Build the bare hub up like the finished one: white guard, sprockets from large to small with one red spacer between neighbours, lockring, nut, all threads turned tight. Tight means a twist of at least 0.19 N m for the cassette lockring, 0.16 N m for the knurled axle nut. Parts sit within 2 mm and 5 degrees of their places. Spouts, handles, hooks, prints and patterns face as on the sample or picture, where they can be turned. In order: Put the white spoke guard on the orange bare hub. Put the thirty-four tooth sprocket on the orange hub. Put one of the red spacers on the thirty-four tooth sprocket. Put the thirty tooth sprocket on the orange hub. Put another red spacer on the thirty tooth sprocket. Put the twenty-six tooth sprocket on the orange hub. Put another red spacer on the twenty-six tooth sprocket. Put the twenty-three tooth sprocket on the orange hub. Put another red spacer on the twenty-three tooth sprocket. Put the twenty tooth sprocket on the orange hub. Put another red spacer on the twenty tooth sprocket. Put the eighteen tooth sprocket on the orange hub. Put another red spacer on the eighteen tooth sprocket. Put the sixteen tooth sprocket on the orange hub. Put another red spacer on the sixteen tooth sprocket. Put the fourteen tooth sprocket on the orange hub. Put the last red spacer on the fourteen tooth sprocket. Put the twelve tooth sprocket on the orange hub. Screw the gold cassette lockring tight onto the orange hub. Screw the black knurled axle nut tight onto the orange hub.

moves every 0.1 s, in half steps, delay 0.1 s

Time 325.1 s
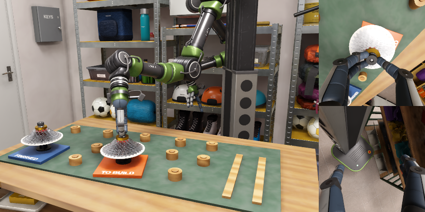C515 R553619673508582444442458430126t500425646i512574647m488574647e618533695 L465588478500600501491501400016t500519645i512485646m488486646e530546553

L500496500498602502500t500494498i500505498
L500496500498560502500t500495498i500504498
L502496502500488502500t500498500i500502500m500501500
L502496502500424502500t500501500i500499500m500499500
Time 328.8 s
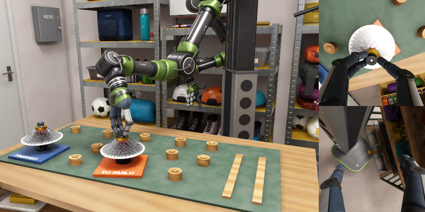C515 R553619673508582444442458430126t500425646i512574647m488574647e618533695 L465588478499600500575501434021t500521645i512483646m488483646e519537545

L504496501500440498500t500499500i500501500m500501500
L502496500500512500500t500496499i500503499m500504499
L502496502502576500500t500494498i500505498m500506498
L502498502500618500500
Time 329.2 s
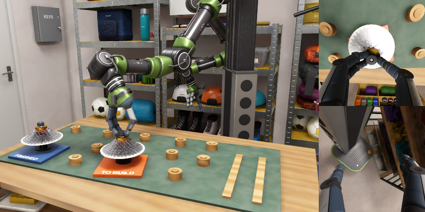C515 R553619673508582444442458430126t500425646i512574647m488574647e618533695 L465588478500600500580500440018t500520645i512484646m488484646e517536544

L502496502500632500500t500495499i500504499m500504499
L502496502498636502500i500504499m500505499
L502496502498636502500t500494498i500505499m500505498
L502496502498636502500t500493498m500506498
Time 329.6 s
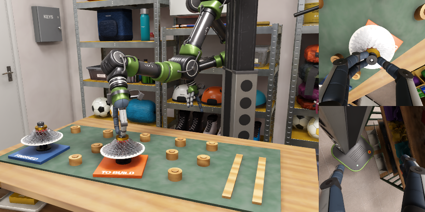C515 R553619673508582444442458430126t500425646i512574647m488574647e618533695 L465588478500600501512501401017t500519645i512485646m488485646e527545552

L502496500498630502500
L500496500500602502500t500492497i500505498
L502496500499560504500t500494498i500504499m500504499
L502496500500488502500t500498500i500502500m500502500
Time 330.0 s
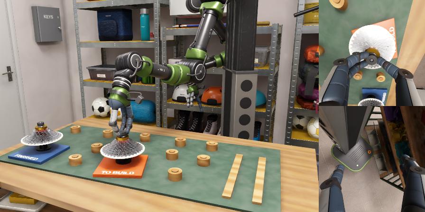C515 R554619673508582444442458430126t500425646i512574647m488574647e618533695 L465588478501600500450501413017t500519645i512485646m488485646e534548553

L502496502500424502500t500501500i500499500m500499500
L502498502500384500500t500503500i500498500m500498500
L502498502498368500500
L502498500498364500500i500498500
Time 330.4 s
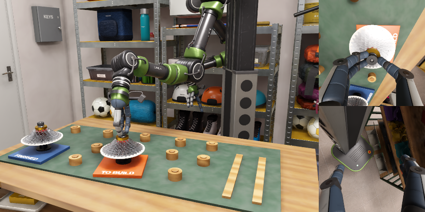C515 R553619673508582444442458430126t500425646i512574647m488574647e618533695 L466588478500600501503501400021t500522645i512483647m488483647e529545552

L500496500498364500500
L502496500498364500500t500499500
L502496502500370498500t500497501i500502500m500502500
L504496503500398498500t500496501i500502500
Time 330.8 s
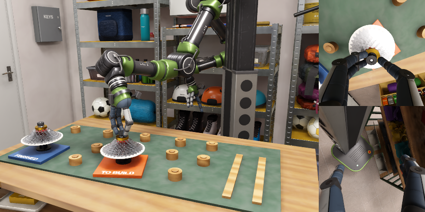C515 R553619673508582444442458430126t500425646i512574647m488574647e618533695 L465588478499600500576501435022t500521645i512483647m488482647e519537545

L504496501500440498500t500499500
L502498502500512500500t500498499i500502499m500503499
L500498502500576500500t500496498i500504499m500506498
L502498502500618500500t500493497i500506498m500507497
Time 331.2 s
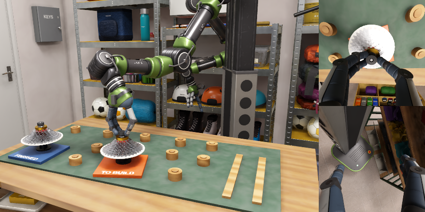C515 R553619673508582444442458430126t500425646i512574647m488574647e618533695 L465588478500600500580501440019t500520645i512484646m488484647e517536544

L502496502498632500500t500494498i500504499m500504499
L502496502498636502500t500494498m500504499
L502496502500636502500i500504498m500505498
L502496502500636502500t500494498
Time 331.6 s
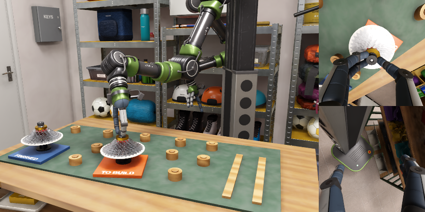C515 R553619673508582444442458430126t500425646i512574647m488574647e618533695 L465588478500600501512501401017t500519645i512485646m488485646e527545551

L502496500498630502500t500492497i500506498m500506498
L500496500497602504500
L500496500497560504500t500494498i500504499m500504499
L502496502500488502500t500499500i500501500m500502500
